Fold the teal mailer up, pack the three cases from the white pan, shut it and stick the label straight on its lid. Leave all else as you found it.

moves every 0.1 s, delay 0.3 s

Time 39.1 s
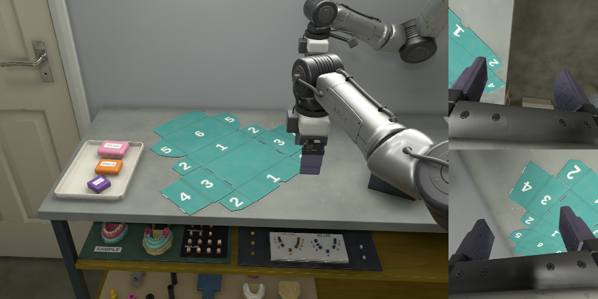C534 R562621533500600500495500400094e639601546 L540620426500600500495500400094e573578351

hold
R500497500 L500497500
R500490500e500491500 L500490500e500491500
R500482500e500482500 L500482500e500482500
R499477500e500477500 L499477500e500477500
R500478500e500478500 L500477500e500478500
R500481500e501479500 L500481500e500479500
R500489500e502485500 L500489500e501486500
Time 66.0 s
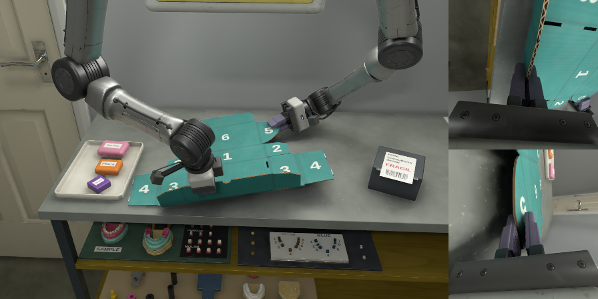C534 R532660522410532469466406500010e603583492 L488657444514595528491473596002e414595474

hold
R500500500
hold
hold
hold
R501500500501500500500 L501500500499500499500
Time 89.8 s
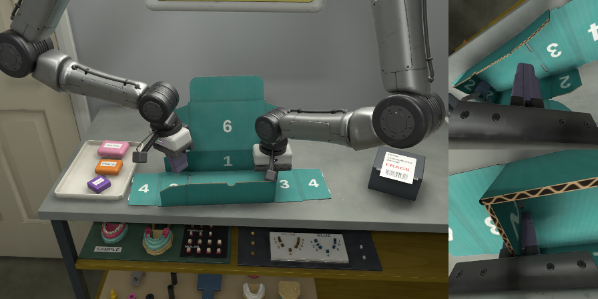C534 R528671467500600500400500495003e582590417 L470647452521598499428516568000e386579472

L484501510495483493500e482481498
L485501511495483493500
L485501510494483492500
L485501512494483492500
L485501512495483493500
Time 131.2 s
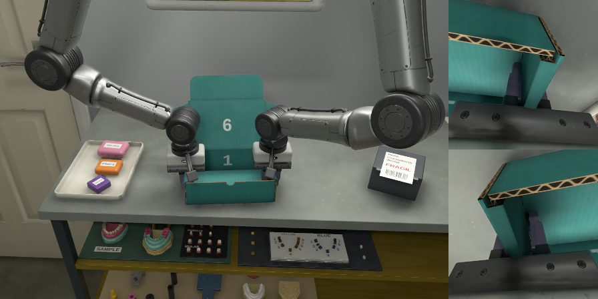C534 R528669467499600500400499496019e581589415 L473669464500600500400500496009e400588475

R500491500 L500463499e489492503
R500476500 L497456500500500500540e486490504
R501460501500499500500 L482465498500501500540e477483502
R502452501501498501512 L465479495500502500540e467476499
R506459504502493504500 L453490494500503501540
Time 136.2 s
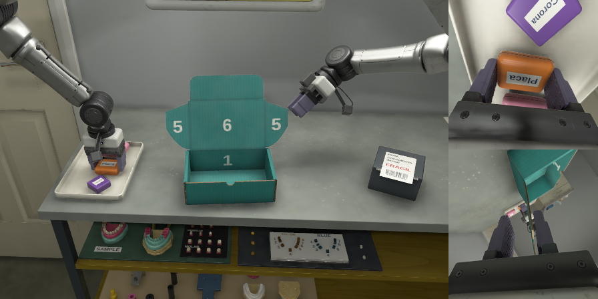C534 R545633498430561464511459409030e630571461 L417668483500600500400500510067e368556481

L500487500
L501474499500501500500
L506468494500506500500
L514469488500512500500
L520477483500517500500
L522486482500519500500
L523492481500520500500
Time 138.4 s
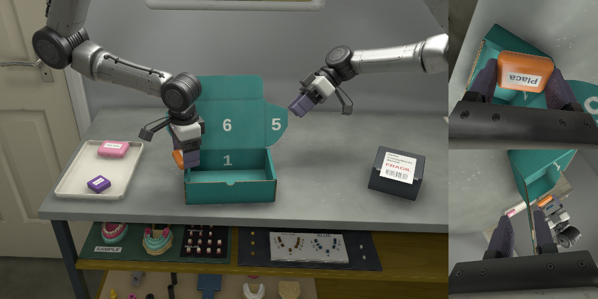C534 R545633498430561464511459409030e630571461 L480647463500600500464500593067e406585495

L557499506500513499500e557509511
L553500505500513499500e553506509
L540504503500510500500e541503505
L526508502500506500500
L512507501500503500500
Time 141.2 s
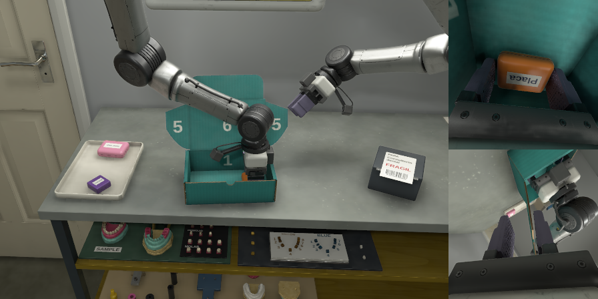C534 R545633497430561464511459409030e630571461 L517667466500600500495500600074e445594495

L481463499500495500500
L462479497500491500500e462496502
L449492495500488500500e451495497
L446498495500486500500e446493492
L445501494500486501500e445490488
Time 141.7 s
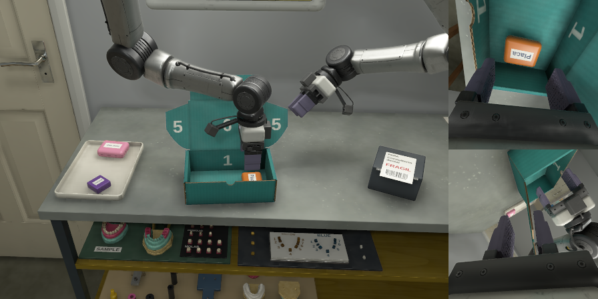C534 R545633498430561464511459409030e630571461 L509648465500600500488500599083e435591500

L445501494500486501500e445486486
L446501495500486500500e446482486
L445501495500486500500e446478485
L445501495500486500500e448475483
L446501495500486500500e450472482
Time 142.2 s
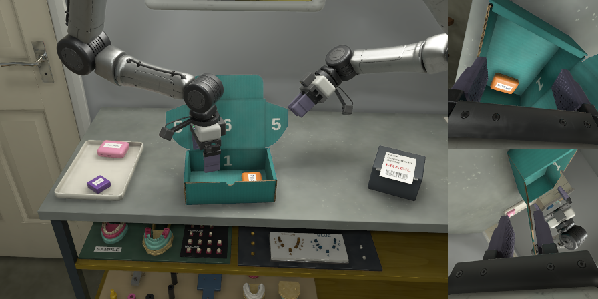C534 R545633498430561464511459409030e630571461 L480648463500600500463500593093e406585494

L446501499500485500500e453468483
L447501503500484500500e456464485
L449502512500483500500e461463488
L454503521500482500500e467464492
L460503530500482500500e475468497
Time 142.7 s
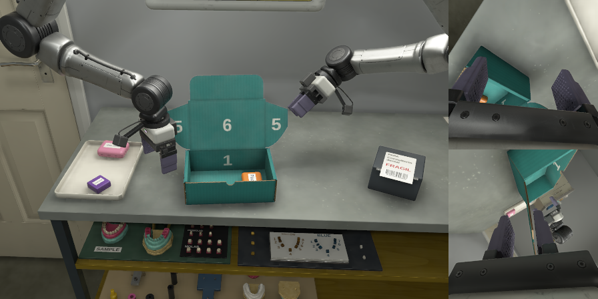C534 R545633498430561464511459409030e630571461 L451648463500600500439500580093e380569486

L465504535500481500500e481472501
L470504540500481500500
L472504542500481500500
L473504543500481500500
L472505542500482500500
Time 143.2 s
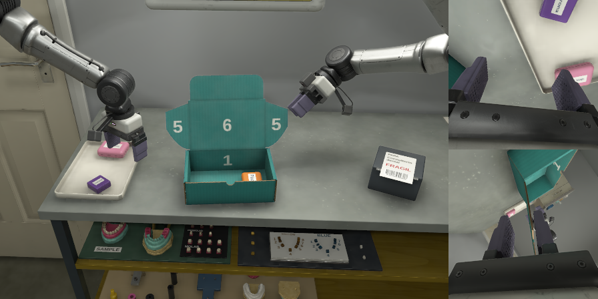C534 R545633497430561464511459409030e630571461 L431650479500600500416501554093e367553485

L473507542500482501500
L476510539500483501500
L485516525500489500500
L493520510500495500500
L499515501
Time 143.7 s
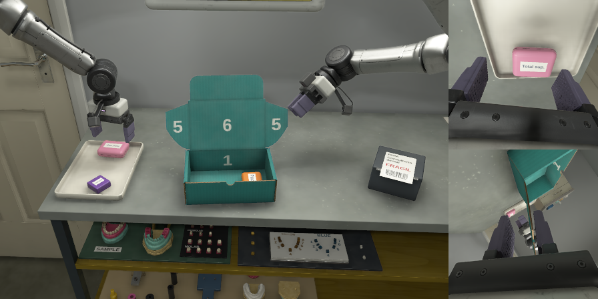C534 R545633498430561464511459409030e630571461 L418653500500600500403500526093e364547487

L500505500
hold
hold
L500507500501499500500e503503503
L500513500501497500500
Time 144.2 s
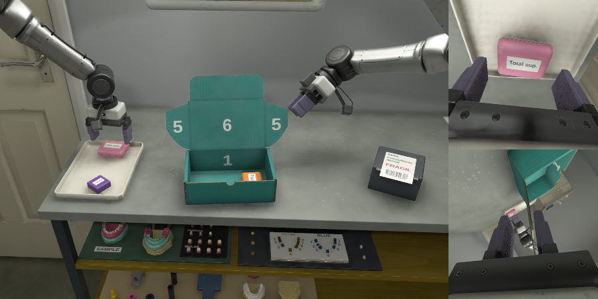C534 R545633498430561464511459409030e630571461 L415659504500600499402500519093e366549489

L501515500
L500515499500499500500
L500514499
L500512499
hold
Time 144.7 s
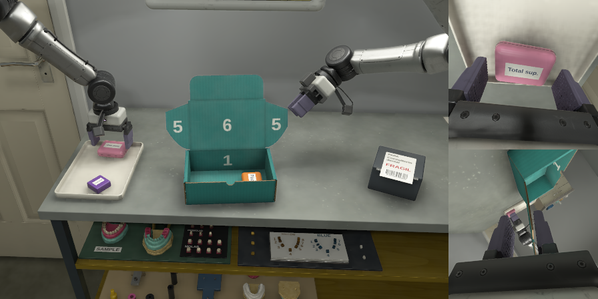C534 R545633498430561464511459409030e630571461 L415664504500600500401500516093e368552490

L500502501
hold
L500500500500500500493
hold
hold
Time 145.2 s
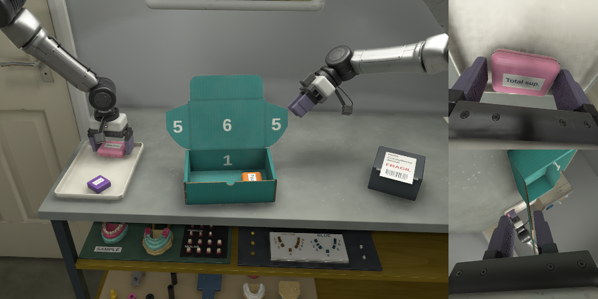C534 R545633498430561464511459409030e630571461 L415668504500600500401500516093e370555490

hold
hold
L500500500500500500493
hold
L500500500500500500493
hold
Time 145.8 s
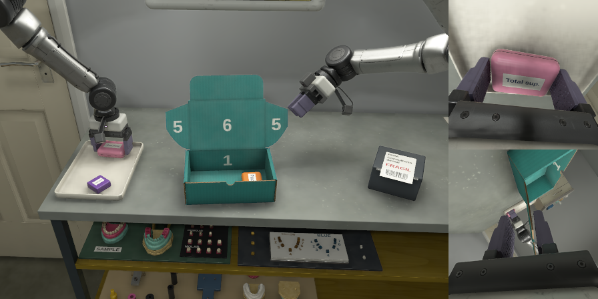C534 R545633498430561464511459409030e630571461 L415668504500600500401500516081e370555490

L500500500500500500493
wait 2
L500488500
L501476499
L505469492500504500500
L512468481500509500500
L519476471500514500500
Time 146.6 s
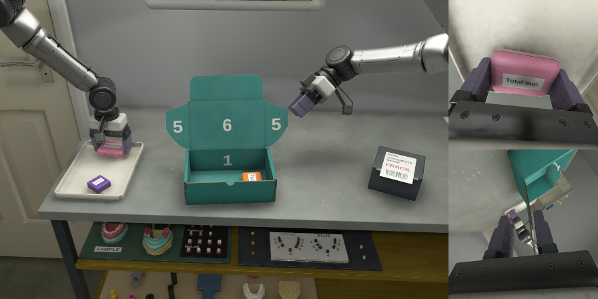C534 R545633498430561464511459409030e630571461 L415667504500600500401500516081e369554490

L522487466500517500500e500502497
L525492463500519500500
L525492463500519500500
L524493463499519500500
L524493463499518500500
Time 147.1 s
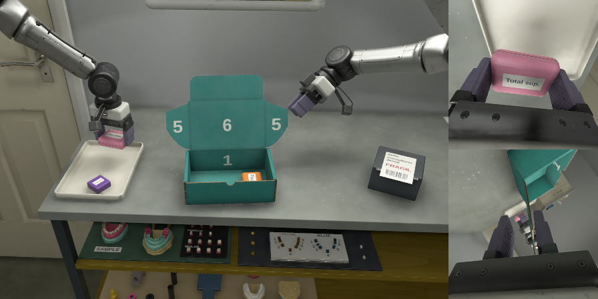C534 R545633498430561464511459409030e630571461 L423653491500600501407500537081e366550486

L525493465500518499500
L527493468500519499500
L529494474500519500500e517522505
L532495480500518500500e522525509
L536496485500518500500
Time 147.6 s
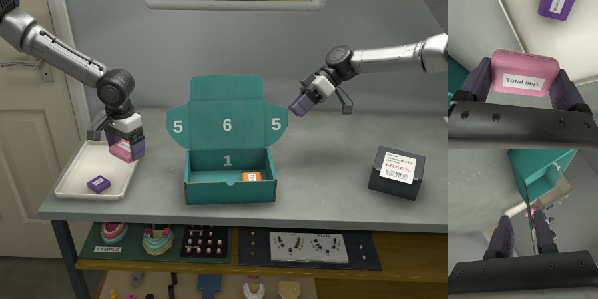C534 R545633498430561464511459409030e630571461 L435649473500600500423500564081e369556484

L538497490499518500500
L541498496499519500500
L543499501500519500500e539528519
L545499503500518500500e543526521
L546499504500518500500e546523521
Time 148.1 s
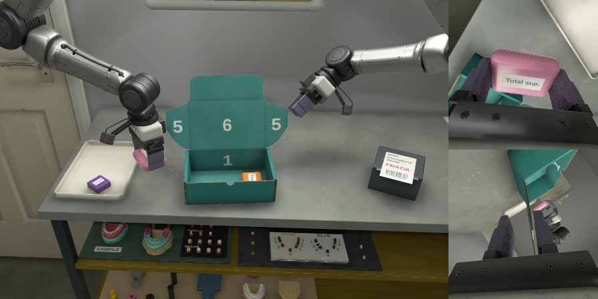C534 R545633497430561464511459409030e630571461 L454647462501600500453501588081e384572489

L545499505500518500500e546520520
L542501505500517500500e544516518
L532505503500513500500
L520508502500508500500
L508506501
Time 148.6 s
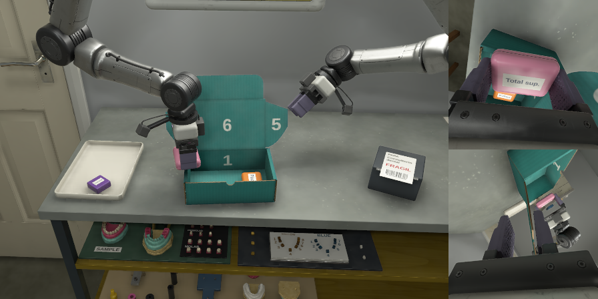C534 R545633498430561464511459409030e630571461 L476646464500600500482500598081e403582497

L502502501500501500500
hold
hold
L500509499
L500519499
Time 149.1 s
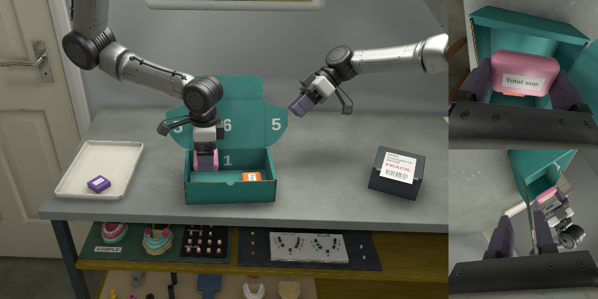C534 R545633498430561464511459409030e630571461 L486649465500600500496500600081e414586500

L500529500
L500533501
L500529500e507504496
L500522499e506503498
L500516500
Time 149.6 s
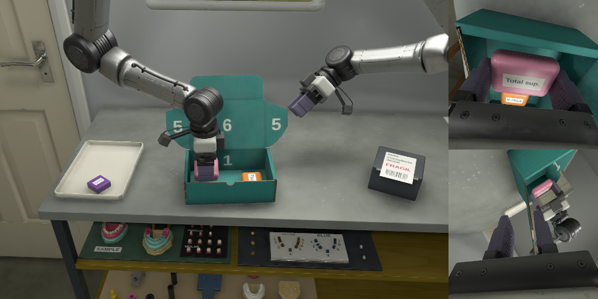C534 R545633498430561464511459409030e630571461 L486660465500600500495500600081e416588498

L499512500500500500510
L500506500500500500507
hold
hold
hold
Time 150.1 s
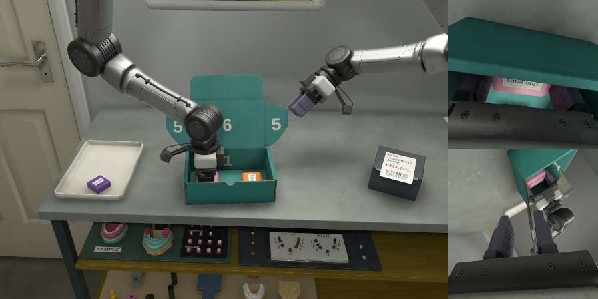C534 R545633498430561464511459409030e630571461 L486668464500600500495500600085e418589496

hold
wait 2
L500488500
L500475500
L499462501
L496456500500499500471e488491509
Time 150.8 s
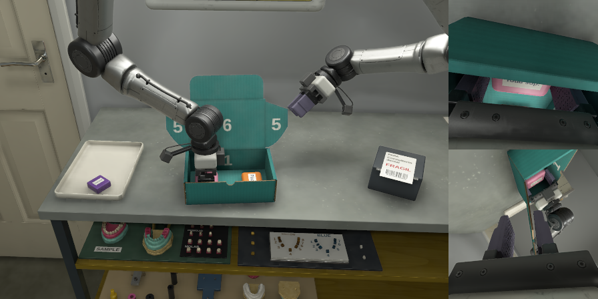C534 R545633498430561464511459409030e630571461 L486668464500600500495500600088e418589497

L482463498500495500500e477489504
L466477496500490500500e463485495
L453490494500487500500e453481487
L448498494500486500500e450477483
L446501494500486500500e450474481
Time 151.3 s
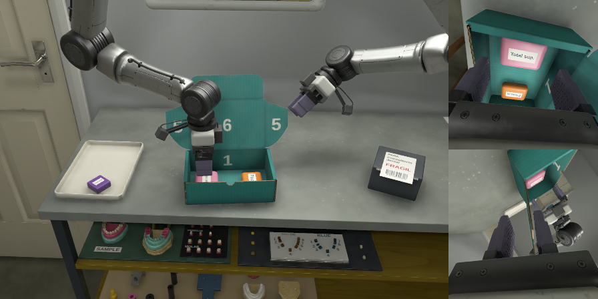C534 R546633498430561464511459409030e630571461 L481649464501600500491500600083e407583499

L447501494500485500500e452470480
L447502496500484500500e456468479
L447503498500483500500e459465479
L449504499500482500500e464465480
L451505500500482500500e469466482
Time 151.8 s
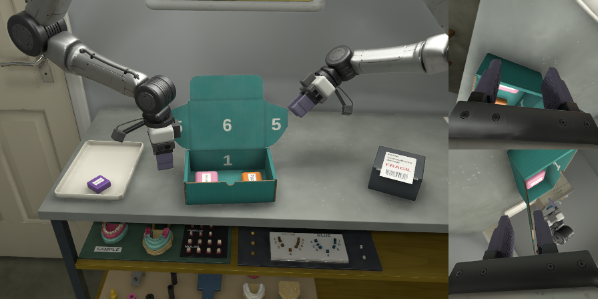C534 R545633498430561464511459409030e630571461 L456648462501600500467500595059e385572491

L453506502500482500500e475469484
L456507504500482500500
L459511505500482500500
L464517504500484500500
L477521503500490500500
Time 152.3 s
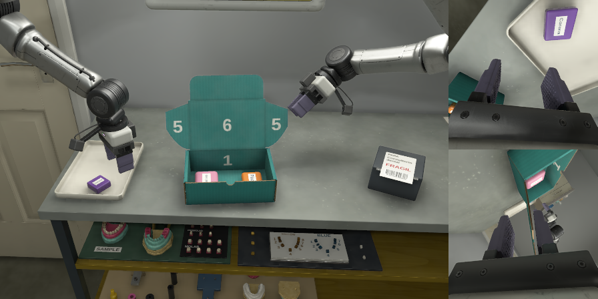C534 R545633498430561464511459409030e630571461 L427650463501600500436500577059e365551480

L491522501
L500514500
L501505500
hold
L500500500
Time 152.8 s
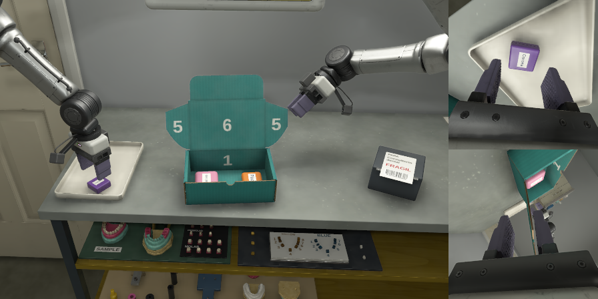C534 R545633498430561464511459409030e630571461 L414659464501600500422501563059e364550478

L500501500
L500509500500500501500
L500517500
L501519499
L500517499e508512504
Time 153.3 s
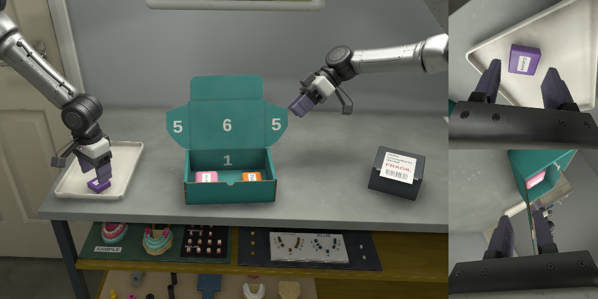C534 R545633498430561464511459409030e630571461 L414661464501600500423500563059e364551478

L499510500
hold
hold
L500500499500500500493
L500500500
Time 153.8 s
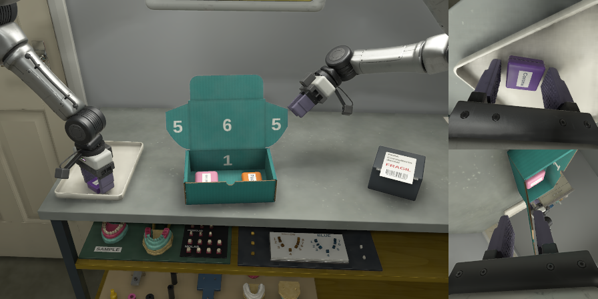C534 R545633498430561464511459409030e630571461 L415669464500600500423500563059e368557479

hold
hold
hold
L500500500500500500493
hold
L500500500500500500493
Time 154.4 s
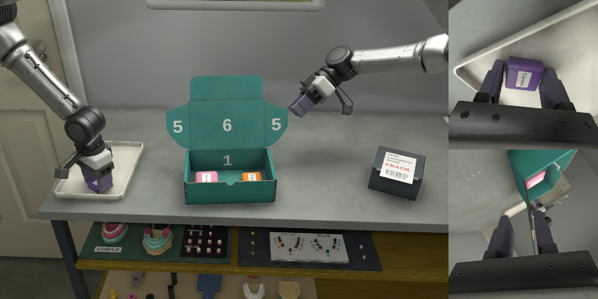C534 R545633498430561464511459409030e630571461 L414669464500600500423500563052e368557479

hold
L500500500500500500493
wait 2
L500488500
L502475500500501500500
L511466499500505500500
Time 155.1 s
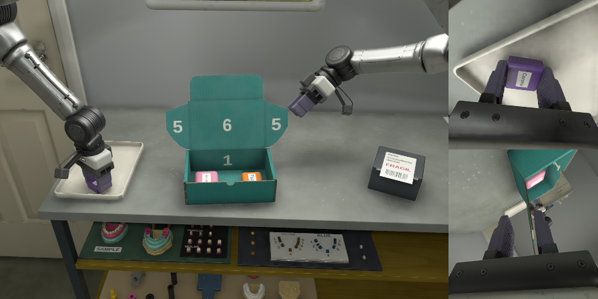C534 R545633498430561464511459409030e630571461 L414669464500600500423500563044e368557479

L522465497500511500500
L533472497500515500500
L539481497500518500500e512515513
L545487497500520500500e519524517
L548488498500519500500e524529518
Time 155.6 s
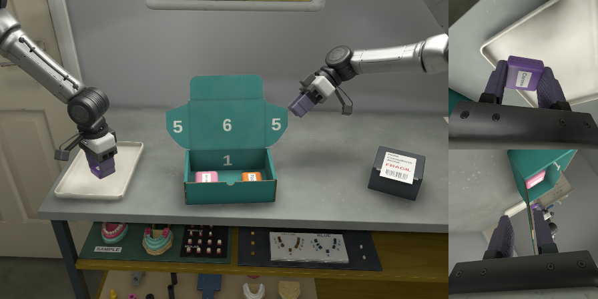C534 R545633498430561464511459409030e630571461 L422653463500600500432500573044e365552479

L552490498500518500500e530533518
L554492499500517500500e537536519
L556495502500514500500e542536519
L556498504500512500500e546535518
L556500504500511500500e549532517
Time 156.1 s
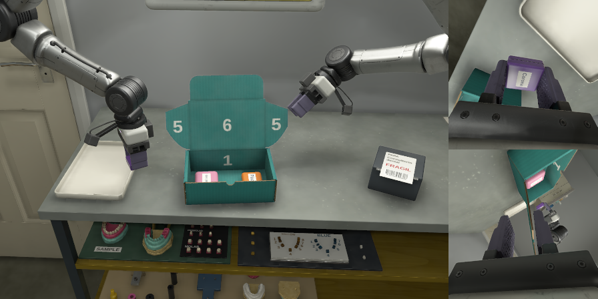C534 R545633498430561464511459409030e630571461 L445648461500600500458500591044e375563487

L556500504500510500500e551529515
L555500504500510500500e552525514
L555500504500510500500e553522513
L555500505500510500500e553518511
L552501504499509500500e550514508
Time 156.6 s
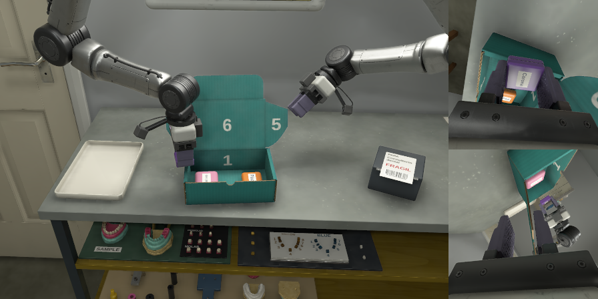C534 R545633498430561464511459409030e630571461 L475647463500600500478500598044e400581495

L539505503500507499500e538508505
L524509502500504499500
L510507501500502500500
hold
L500500500
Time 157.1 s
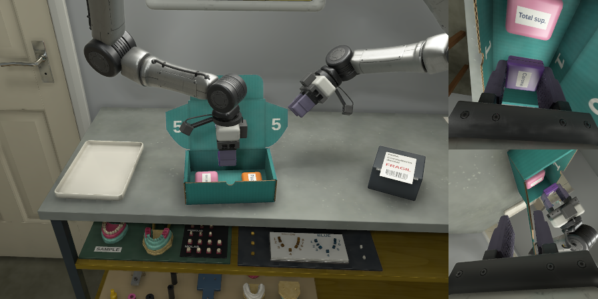C534 R546633498430561464511459409030e630571461 L500648464500600500494500600044e426590500

hold
L500501500
L500509500
L499519500
L499529499
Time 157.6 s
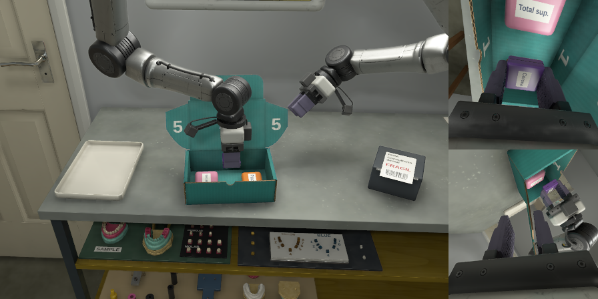C534 R545633498430561464511459409030e630571461 L502650464500600500495500600044e429590500

L500534499
L500530500
L500522501
L500516500e505501499
L500511500500500500510
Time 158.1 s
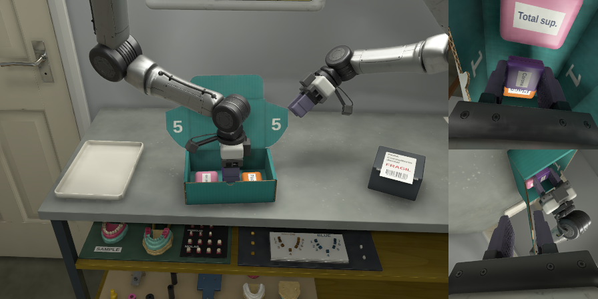C534 R545633497430561464511459409030e630571461 L502664464500600500495500600044e431592496

L500506501500500500507
hold
hold
hold
hold
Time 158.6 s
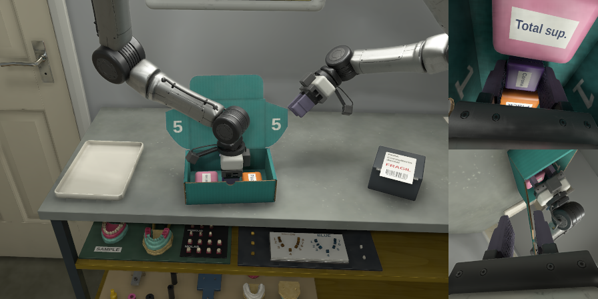C534 R545633498430561464511459409030e630571461 L502669464500600500495500600052e432593495

hold
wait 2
L500487500
L500472500
L500458500
L496451500500500499500e489493512
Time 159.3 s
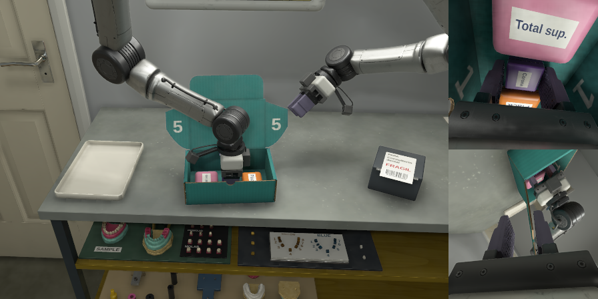C534 R545633498430561464511459409030e630571461 L502669464500600500495500600051e432593495

L481457499500500496500e472489511
L463468498501500492500e452484506
L451477496501500489500e438478501
L448481497500500488479e432471497
L449482501499500487500e429462495
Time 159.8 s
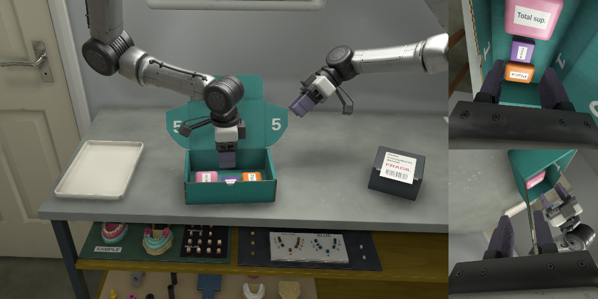C534 R546633498430561464511459409030e630571461 L494646464506600501495500600051e419587500

L450481507498499486500e429452494
L453480516495498485500e433442496
L457479523492498485500
L461478529489498485500e448433495
L466480532488498485500e459439491
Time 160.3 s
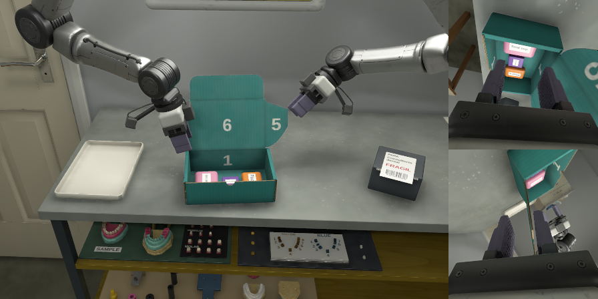C534 R545633498430561464511459409030e630571461 L470637466528596498494503600044e390572499

L481485534488498487500e480455505
L496491534487499490500e502470530
L507495533488500492500e517478548
L509498529489501495500e525483552
L507500520492501497500e523488540
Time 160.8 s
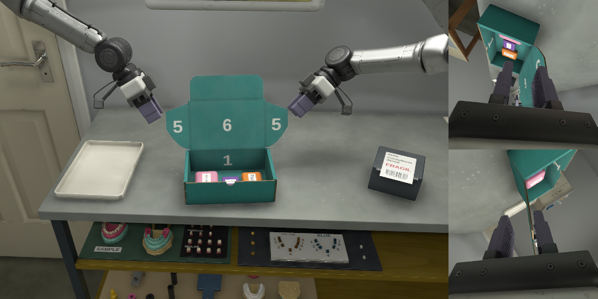C534 R545633497430561464511459409030e630571461 L454627482551584481494525597030e366540499

L504501509e513494520
L501500501
hold
R500500500 L500500500
R500499498500502499500 L503504498500500501492
